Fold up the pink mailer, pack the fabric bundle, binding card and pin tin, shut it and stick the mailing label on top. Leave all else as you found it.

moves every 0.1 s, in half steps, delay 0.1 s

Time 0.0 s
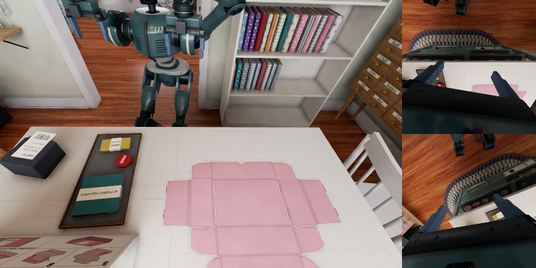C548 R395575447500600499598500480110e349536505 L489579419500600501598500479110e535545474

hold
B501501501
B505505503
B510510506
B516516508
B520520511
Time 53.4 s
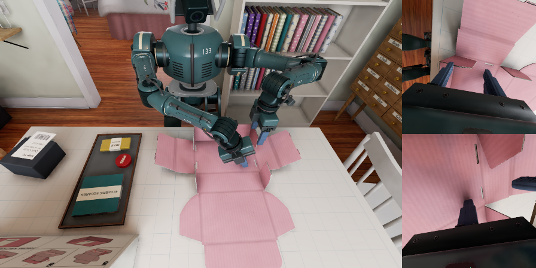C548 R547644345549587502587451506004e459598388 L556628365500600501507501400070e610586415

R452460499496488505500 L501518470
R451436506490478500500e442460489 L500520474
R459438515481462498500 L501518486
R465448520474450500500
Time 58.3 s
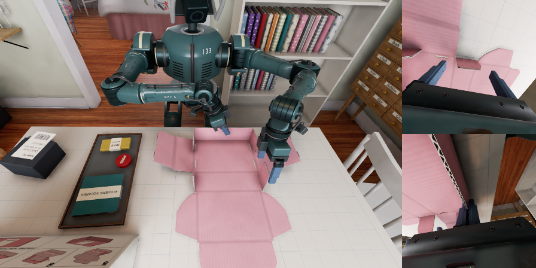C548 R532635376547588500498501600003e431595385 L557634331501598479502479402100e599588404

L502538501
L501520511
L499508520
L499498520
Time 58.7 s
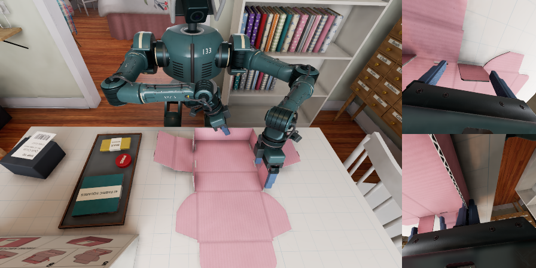C548 R532635376547588500498501600003e431595385 L557640333501598479502479402100e601591406

L499494520503500500500
L499492520507500501500
L498488522512500502500
L498482524513500500500
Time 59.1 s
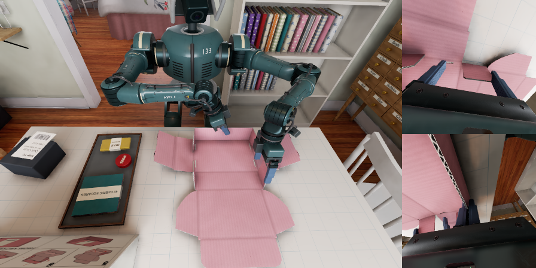C548 R532635377547588501497501600003e431595385 L557638336500598480503480402101e602590407

L500478528516500500500e497480500
L500478531516500500500
L499482533516500500493
L498484534516500500500
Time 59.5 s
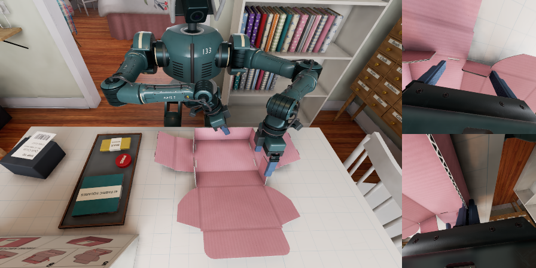C548 R532635377547588501496500600003e431595385 L556632341500599487503487401101e602586407

L498488534517500501482
L499492533517502501500
L500498531516502500485
L500502528513500500500
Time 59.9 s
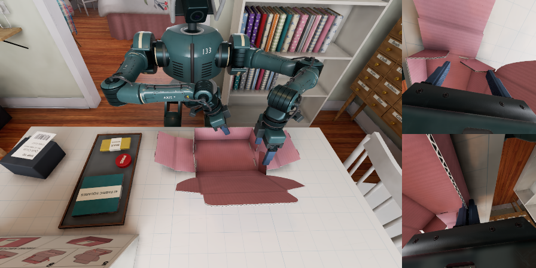C548 R532635377547588501496501600003e431595385 L556628347500600496503496400079e602585408

L501508527507500501495
L500514528
L501516530
L500520528
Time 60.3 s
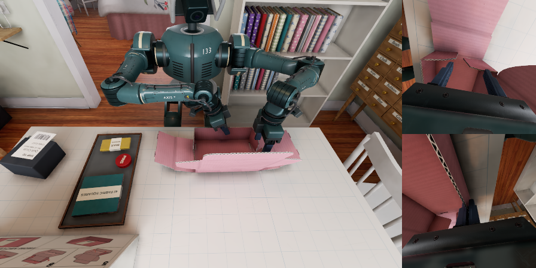C548 R532635377547588501496501600003e431595385 L556628353500600497503497400070e605585411

R501516496502504501527 L501522524
R501510493 L503524515
R502500491502502501500 L506522505506500499488
R504474495 L502522501
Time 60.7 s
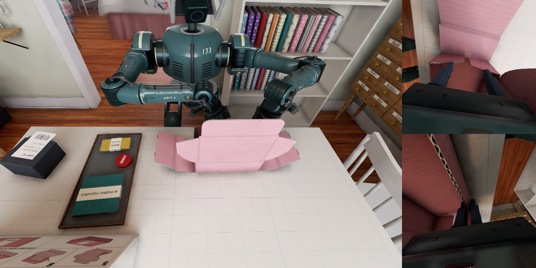C548 R532635376547588501497500600022e432595385 L556630357500600498503498400066e607586413

R500458497 L496520499
R488438493501506498500e490464502 L495516496
R469426487506514499500e475456505
R441440480510530500500e448466509
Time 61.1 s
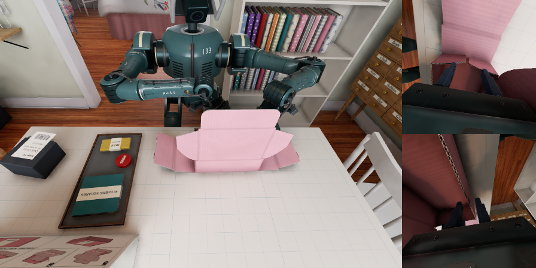C548 R530625375547588500500499600030e429588386 L556630357501600499503499400058e607586412

R415468471517546501500e426480514
R400486467520554501500
R396492466520554501470
R395494467518554500500
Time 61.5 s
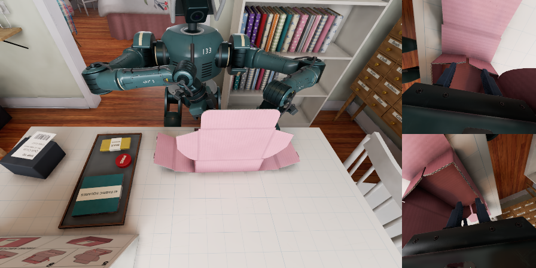C548 R511617370546588495533488593028e412586390 L556630357501600499503499400058e606586412

R393494466520554501500
R395494467520554501500e424494539
R396496466520554501500e430492541
R396502466520554501500
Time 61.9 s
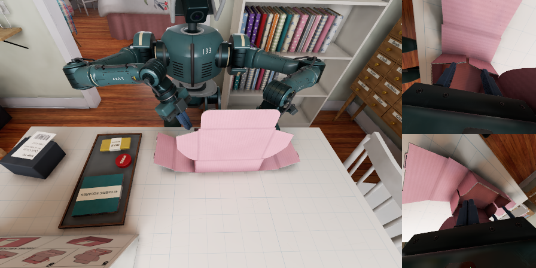C548 R488616363544589489567475570000e395585398 L556630357501600499503499400058e606586412

R396512466520554501500
R399526466520554501500
R404538465520552501500
R425556469517546496500
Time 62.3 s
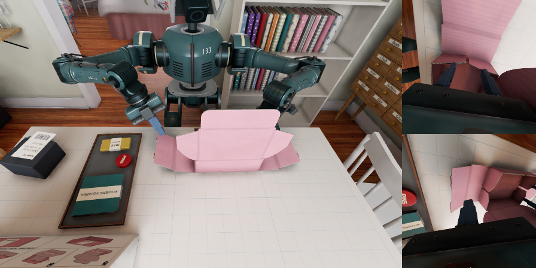C548 R466619356539591486589467533000e384588406 L556630357501600499503499400058e607586412

R448570475515538489500e469528529
R486580486511520478500
R515580494504502473500
R523564498501496477500
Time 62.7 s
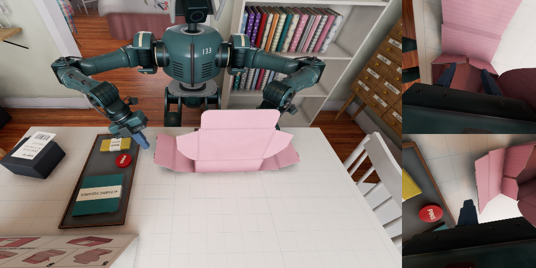C548 R458634352547587486588454510000e378597412 L556630357501600499503499400058e606587412

R517538498500498484500
R508518499
hold
hold
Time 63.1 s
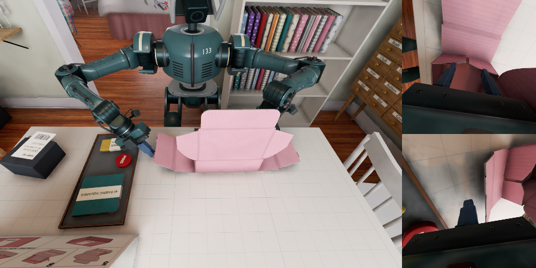C548 R461641352555582486584446511000e377600412 L556630357501600499503499400058e606586412

hold
R520502498501496496500
R538502498501494493512
R539492496500496497500
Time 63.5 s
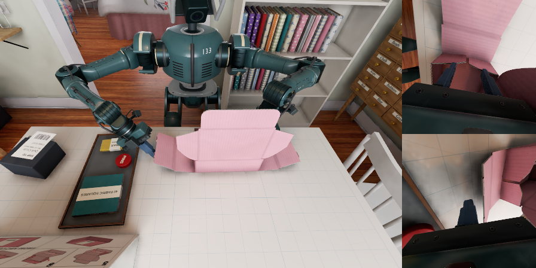C548 R465641352557581488582444513000e379601411 L556630357501600499503499400058e606587412

R529476496500500503525
R524468496500502510500
R518468497500502516523e522464477 Le502506501
R515466497500502516500
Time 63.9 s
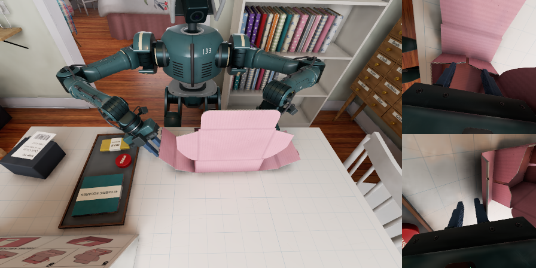C548 R470635352552584487585449513034e383597406 L555630357501600499503499400059e606586412

R514464496500502510518 L501516498502500501500
R521462497
R533460498499500502513
R545462498490500497500
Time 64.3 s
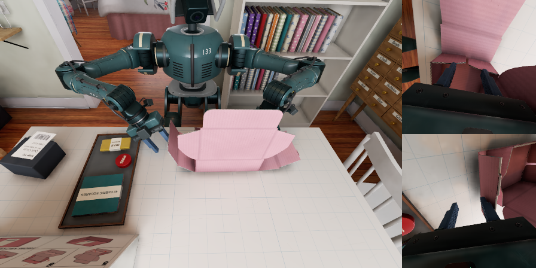C548 R475627352548587486588454512060e388591402 L556630357500600499503499400058e607587412

R557468497484498492505
R567478498482496488500
R572490497485496487500
R574502499485496487500e525502482
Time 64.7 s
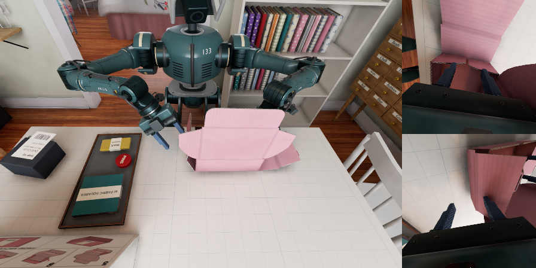C548 R490621351555580476583449521065e393591399 L556630357500600499503499400057e607587412

R568510499483496489500
R557518500485498493500
R547524500487500497500
R537528499
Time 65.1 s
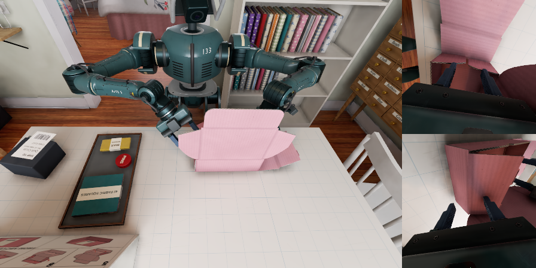C548 R500624351559574469581447527065e398592395 L555630357500600499503499400057e607586412

R528530500497500500500
R516520500
hold
hold
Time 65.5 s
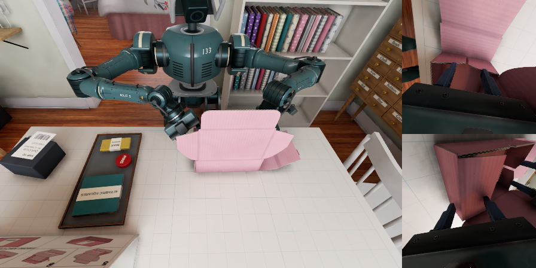C548 R504628352559574467581448528066e401593394 L555630357500600499503499400057e607586412

R510508503497504510494
R519514508492508519486
R516516506487512525500
R510520500486514530487
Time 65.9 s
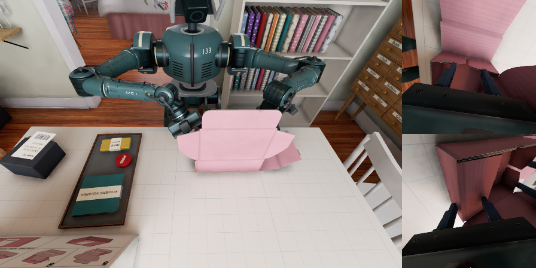C548 R506630353548578460588459525052e406590391 L556630357500600499503499400057e607586412

R504526495483518533500e558466483
R501528496483520533493e562470484
R499532494488520534500e567478485
R499534494493520531500e568488486
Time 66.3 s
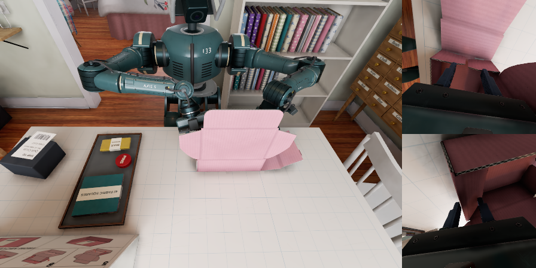C548 R505634352521581445598485515038e419583388 L556630357500600499503499400057e607586412

R498534493497518526500e559490492
R497530495501514521500e546498494
R497522497e527504496
R497518497502502504462
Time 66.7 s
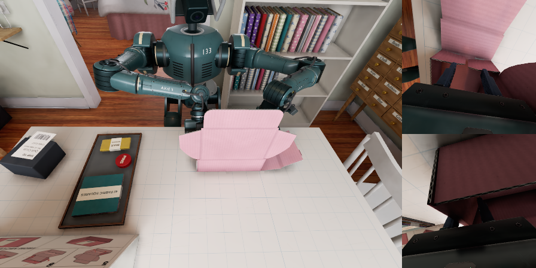C548 R505639351503582443600499505038e429582387 L556630357500600499503499400057e607586412

R494510498
R491502498
R490500497499500504500
R487504497500498510500
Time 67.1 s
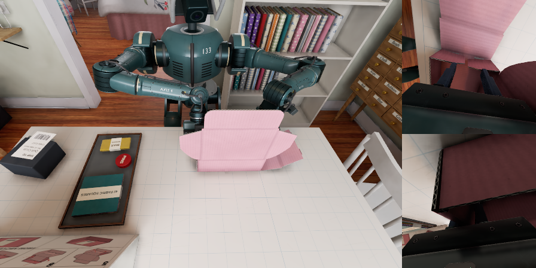C548 R502640351502582442600500504009e427582387 L555630357500600499503499400057e607586412

R488506498500498513500
R488506498500500513500
R488506498501500511500
hold
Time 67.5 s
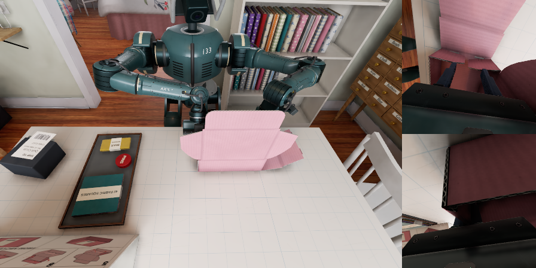C548 R502640351501582442600502505009e428582387 L555630357500600499503499400057e607586412

hold
R487510497500500518509
R484518497500500526500
R487526497500502518509
R487536497501504511509
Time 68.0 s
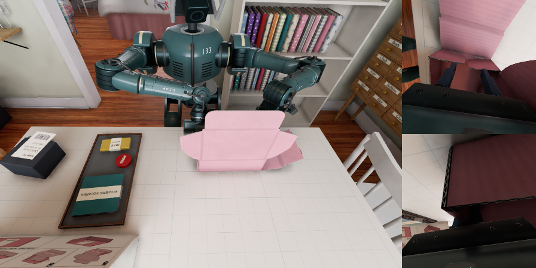C548 R502640351495581442599510506013e430581387 L555630357500600499503499400057e606586412

R488540498502502510509
R488542498502502507509
R490538497
hold
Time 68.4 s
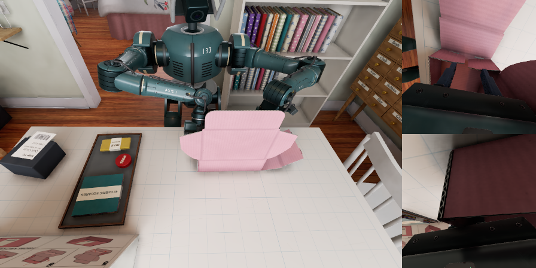C548 R501642351494582443599511505015e431582386 L555630357500600499503499400057e606586412

hold
hold
R497524497496502499507 L507502504
R503514500496504492500 L516486508503496500500
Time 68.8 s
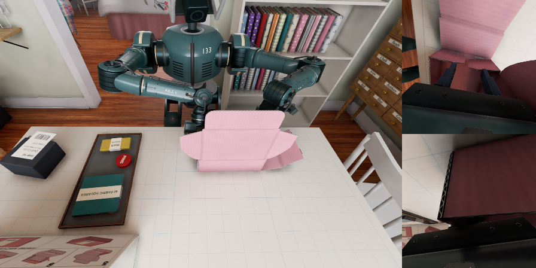C548 R502642352495583444599510505014e431583386 L556630357500600499503499400057e607586412

R504512501496502486500e486502501 L533464514502486504500
R504510501496500483507e483502502 L546450517502476507497
R503510503495500491500e487508500 L556462517504462511500
R502512501495500496507 L555478515504450514497
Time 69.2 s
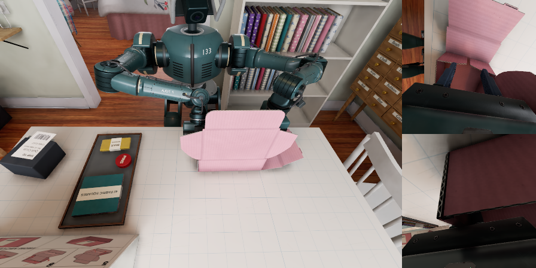C548 R502642352501583444600500503011e427583387 L563622360497600500516501401055e612585419

L558488514506444515500e531502544
L558490514506444515497e532502550
L558492511504446517500
L556496507504446517497
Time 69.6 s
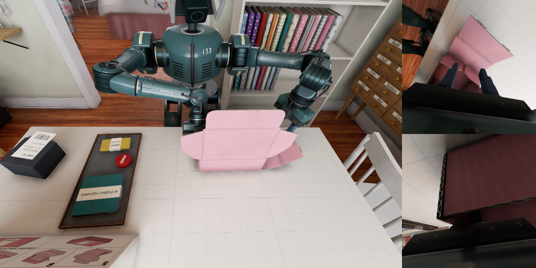C548 R502642352502583444600499503011e427583387 L576619364485599500554508416049e619586429

L557502500506444515500
L556510495506444515497
L556516489504444514500
L555520483504446514497
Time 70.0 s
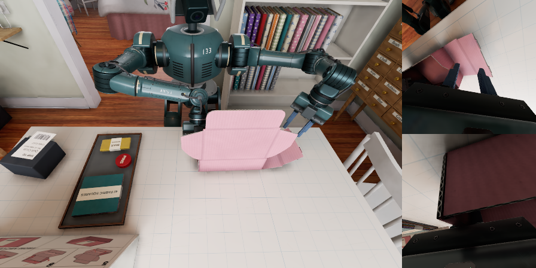C548 R502642352502583444600499503011e427583387 L588620363474597495582519446043e623589436

L557524482504446517500
L554528482504446517497
L541538482503452518500
L524550483502462523497
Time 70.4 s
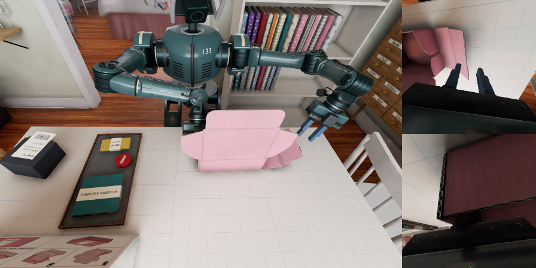C548 R502642352502583444600499503011e427583387 L600626360467593486594531483037e625592441

L499566489503480528500
L477574494500496531497e499516507
L474560497498502524500
L484538497499502514497
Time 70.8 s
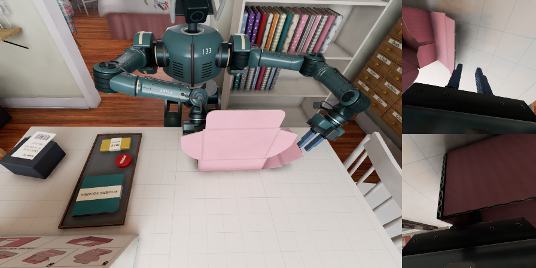C548 R502642352502583444600499503010e427583387 L598640358450585483587550495031e625596442

L493518499499502507500
L497506500500502503497
hold
L500500500500500500497
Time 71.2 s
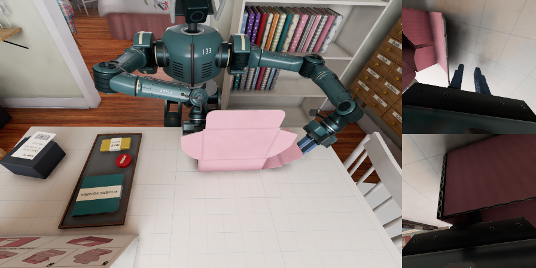C548 R502642352502583444600499503010e427583387 L597643358446582483584554494025e625597442

hold
L500500500500500500497
hold
L498502499500500500497
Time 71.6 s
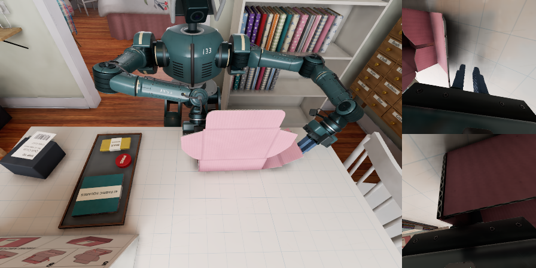C548 R502642352502583444600499503010e427583387 L597643358446582483584554494019e625597442

hold
L501502498501500498497
hold
L500500500500500500497
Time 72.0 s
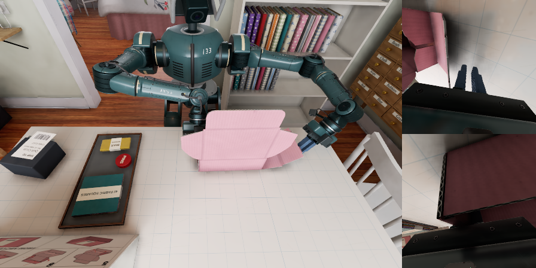C548 R502642352502583444600499503010e427583387 L597643358446583483584553494013e625596442

hold
L500500500500500500497
hold
L496502499500500500495
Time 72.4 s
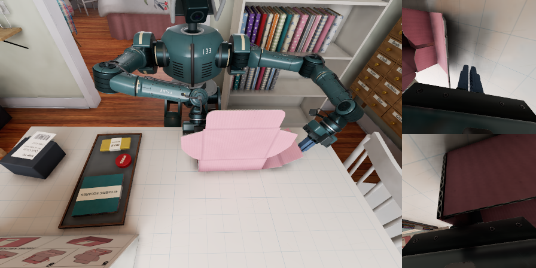C548 R502642352502583444600499503010e427583387 L597643358446583483584553494003e625596442

L481504505501500506500
L468502510499498507512
L469488506
L473472501500498497522
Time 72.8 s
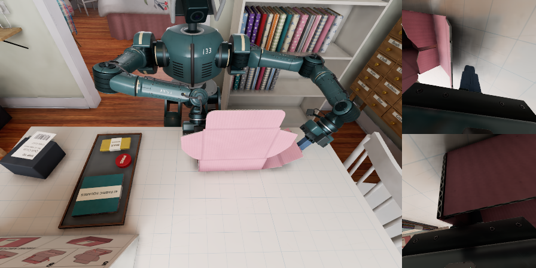C548 R502642352502583444600499503010e427583387 L592643359444581482583556494007e626597444

L480466496502498488500
L483466496501498486519
L486466499500498487500
L486466499500498490518
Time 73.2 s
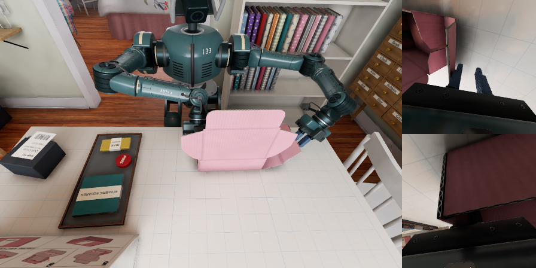C548 R502642352502583444600499503010e427583387 L588636359451585482587549496038e625595443

L478462498
L468458495498500499514
L454462493490502502500
L442470491481502508504
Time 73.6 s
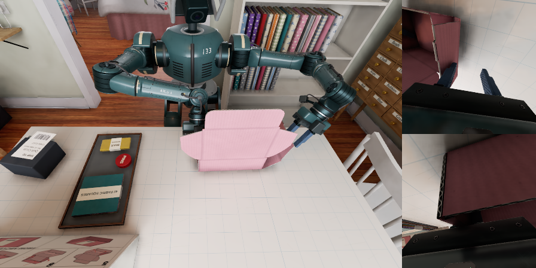C548 R502642352503583444600499503010e427583387 L581626358454586479588546495062e625593441

L434480492481502510500
L431490492484504513500
L430500491483506512500e500498503
R500512500496498502507 L434510492482504509500
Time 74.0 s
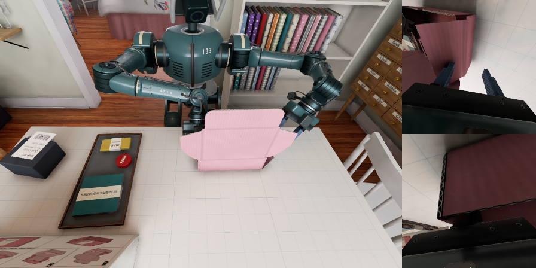C548 R502642352502583444600499503010e427583387 L568623357447580470585551487064e625593442

L443518494485502506500
L454524496487500503500
L466526498492500501500
L476528498
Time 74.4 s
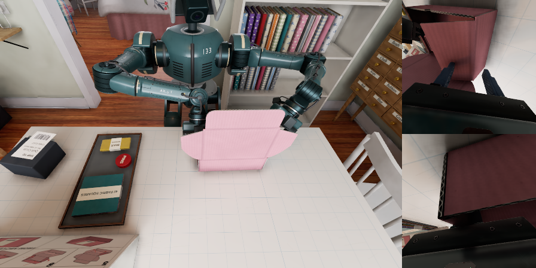C548 R502642352502583444600500504010e427583387 L557627356444574462583552481064e625594441

L487520497
hold
hold
L500502500500500497495
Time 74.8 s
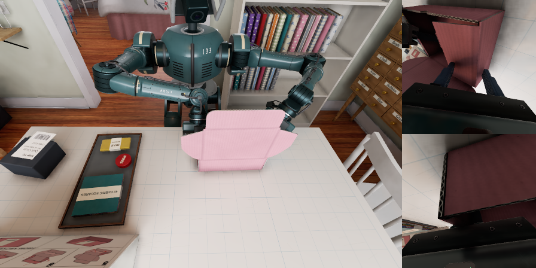C548 R502642352502583444600500504010e427583387 L554630355444574462583552480065e625595440

L495506503498496490500
L492512506494492482491
L492520506493488474500
R500512500 L490524502490484468491
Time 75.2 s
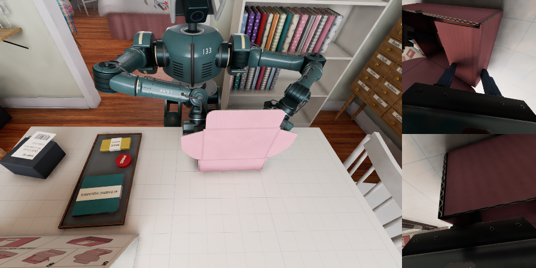C548 R502642352502583444600500504010e427583387 L555631356454577457588543482053e624594440

L494528498488482467500
L496532499488480467492
L498534496493480468500
L497536495497482472500
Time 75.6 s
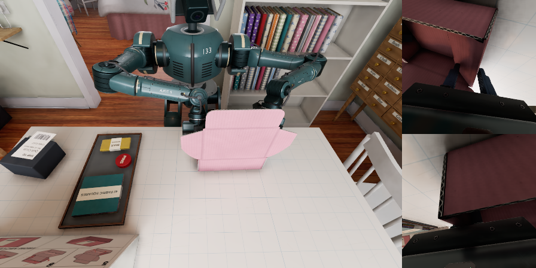C548 R502642352502583444600500504010e427583387 L555635356486581443599514495039e622593434

L499536494501484477500
L501534496502486481500e478492461
L500528497503492490500e485494474
L501522498503498497490
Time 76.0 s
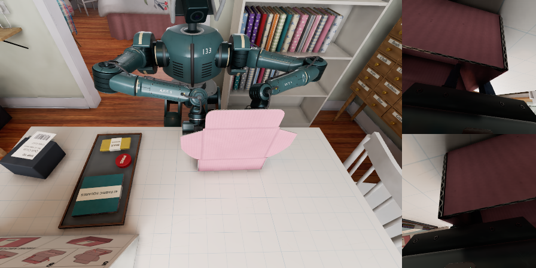C548 R502642352502583444600500504010e427584387 L555640355503581441600500505038e618592426

L506514499503500503462
L508508499502500501500
L508504499503500497500
L513504500502500491500
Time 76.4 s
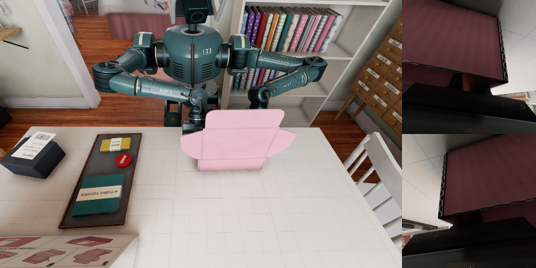C548 R502642352502583444600500504010e427583387 L557641355503581442600501506024e619592428

L511506499502500488500
L508508499503500487500
hold
hold
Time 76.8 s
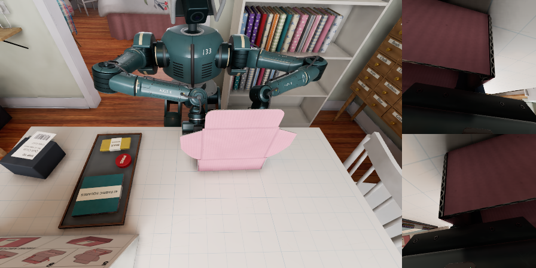C548 R502642352502583444600500504010e426583387 L559641355505581442600497505009e619592428

L506514499504498483497
L507520498503498477500
L507530498503498477500
L507538498503496484497
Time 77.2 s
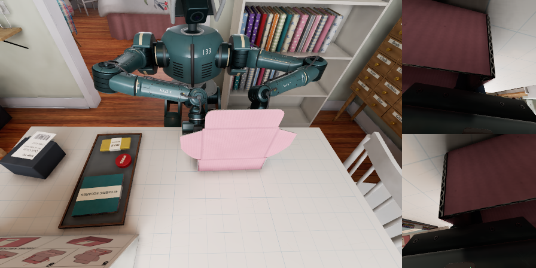C548 R502642352502583444600500504010e427584387 L559641355508581442600492504011e618592426

L506546499503496487500
L506552499505496488497
hold
hold
